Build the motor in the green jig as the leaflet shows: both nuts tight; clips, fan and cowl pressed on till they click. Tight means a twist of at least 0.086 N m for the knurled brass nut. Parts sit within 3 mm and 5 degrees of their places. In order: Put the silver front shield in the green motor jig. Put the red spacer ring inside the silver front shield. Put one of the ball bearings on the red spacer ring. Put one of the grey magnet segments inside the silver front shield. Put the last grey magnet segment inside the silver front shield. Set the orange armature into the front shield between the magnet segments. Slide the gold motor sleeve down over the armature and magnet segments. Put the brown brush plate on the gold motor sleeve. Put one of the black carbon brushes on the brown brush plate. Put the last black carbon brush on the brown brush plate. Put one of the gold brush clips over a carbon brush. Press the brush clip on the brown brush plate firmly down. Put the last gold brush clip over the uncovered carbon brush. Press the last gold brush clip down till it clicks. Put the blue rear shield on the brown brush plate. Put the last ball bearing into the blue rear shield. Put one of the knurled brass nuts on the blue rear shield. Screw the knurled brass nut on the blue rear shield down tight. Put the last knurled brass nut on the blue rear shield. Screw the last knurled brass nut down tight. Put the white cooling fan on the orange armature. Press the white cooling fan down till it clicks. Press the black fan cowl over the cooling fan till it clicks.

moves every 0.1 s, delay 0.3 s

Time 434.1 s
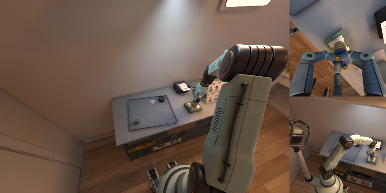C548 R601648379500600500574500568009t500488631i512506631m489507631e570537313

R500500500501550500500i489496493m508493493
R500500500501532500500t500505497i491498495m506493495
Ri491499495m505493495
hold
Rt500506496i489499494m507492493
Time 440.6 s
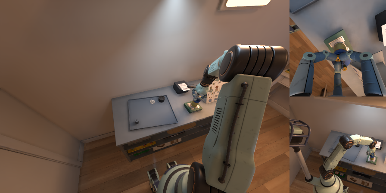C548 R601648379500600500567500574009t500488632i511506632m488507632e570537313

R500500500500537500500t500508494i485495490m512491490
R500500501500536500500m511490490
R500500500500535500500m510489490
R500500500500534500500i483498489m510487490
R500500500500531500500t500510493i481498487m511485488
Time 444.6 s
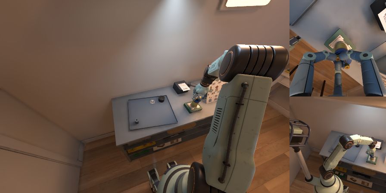C548 R601648379500600500586500552009t500488632i512505632m490508632e570537313

R500501500500534500500i483498489m511486489
R500501500500530500500t500511492i481498486m512484486
R500501500500519500500t500512491i478498485m513481484
Rt500513491i477499484
Ri477500484m513479484
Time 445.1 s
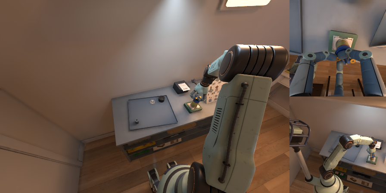C548 R601648379500600500599500488010t500489632i514501632m492512632e570537313

Rm512478483
hold
Ri476502484m512477483
hold
hold
Ri476503484m511476483
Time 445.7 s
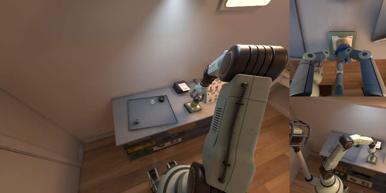C548 R601648379500600500597500478010t500489632i514500631m492512632e570537313

hold
Rt501513491i476504484m511475482
hold
hold
Rt501513491i476505484m511474482
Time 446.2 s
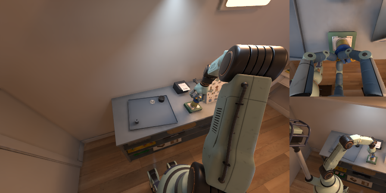C548 R601648379500600500597500478010t500489632i513501632m490511632e570537313

hold
hold
hold
Rt501513490i481498486m515479481
hold
hold
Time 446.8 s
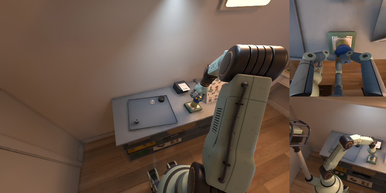C548 R601647379500600500598500478009t500488632i508508631m487507633e570537313

hold
hold
Ri482498487
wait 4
Rt500514490i483497488m516481481
hold
hold
hold
R499501499500499500500t500513491i486494490m518485482
R499501499500497500500t500506496i493499496m508492493
R499501499500490500500t500499500i501500500m500500501
R499501498500485500500t500497500i502501500m498501500
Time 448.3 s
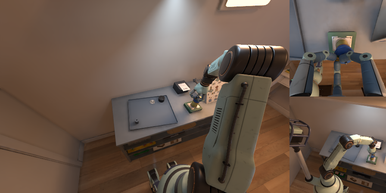C548 R601647379500600500598500478009t500488632i508508631m487506633e570537313

R500502499500488500500t500495500i504502500m495502500
hold
R500501500m498501500
Ri501501500
hold
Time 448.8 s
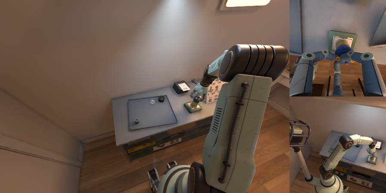C548 R601648379500600500600500494014t500485632i511509631m485507633e570537313

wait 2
R500499500t500498500i502501500m499501500
R500497500i503500501
R500491500t500498500i503500501m500501499
R500485500
R500482500i502500501m501501500
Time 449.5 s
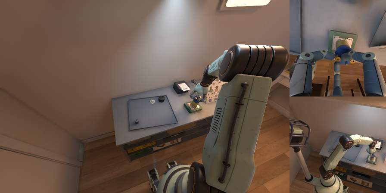C548 R601648379500600500600500495019t500483632i513510631m483508633e570536313

R500482500
R500489500
hold
hold
R500500500
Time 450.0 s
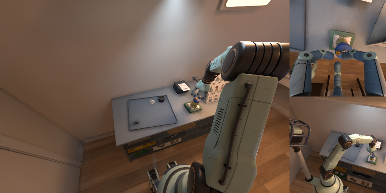C548 R601640379500600500600500495022t500481632i516510632m483509633e569534310

R498500500t500494500i505503500m495503500
R490500502t500487501i511506500m489506500
R479500504500501500500
R465500507500502500500t500493500m493504500
R453500510500502500500t500498500
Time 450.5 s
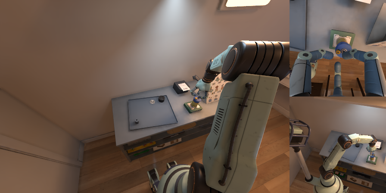C548 R600639379500600500600500495028t500478632i519512632m481511633e569533310

R447500511500502500500
R446500511500502501500
R446500511500502501500
R447500511500502501500
R447501511500502500500
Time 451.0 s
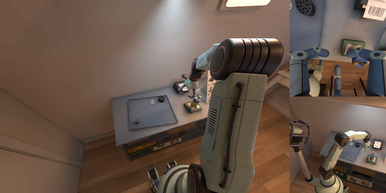C548 R577639383501600500600499492048t500468633i527516632m472516633e560532310

R447503511500502500500
R447506511500502501500
R448510510500502501500
R450516510501502501500
R452523510501502501500
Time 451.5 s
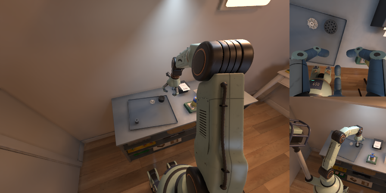C548 R548640389501600500599499488048t500468633i528516632m472516633e548534313

R458531509500502501500
R466539507
R476546505500502500500
R485547503501502500500
R492539502501501501500
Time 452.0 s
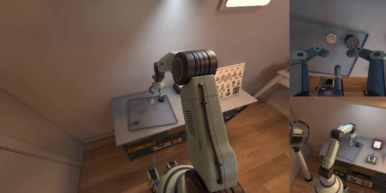C548 R523653394500600499599499484048t500468633i528516632m472516633e537543320

R497527500
R500514500
hold
hold
hold
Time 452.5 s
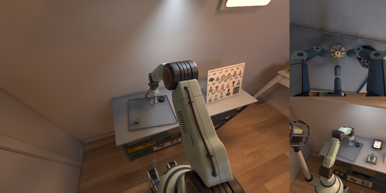C548 R516672394500600499598500482048t500468633i528516632m472516633e532556328

hold
R500509500
R500517499
R500518499
R500513500
R500507500
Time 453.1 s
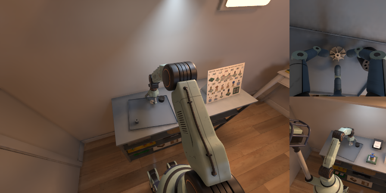C548 R517675395500600500598500482048t500468633i528516632m472516633e532557329

hold
hold
R500502500t500504500i496497500m504498500
R500501500
hold
Ri499499500
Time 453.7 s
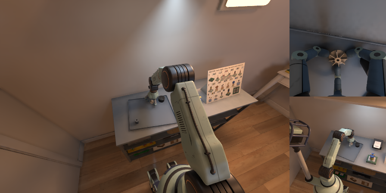C548 R517680395500600500598500482047t500468633i528516632m473516632e531560330

Rt500506498i493496497m507496497
Rt500512495i485492492m514492492
Rt500515492i481489487m518490488
Rt500514493i481489488m516491490
Rt500512493i483489489m515493491
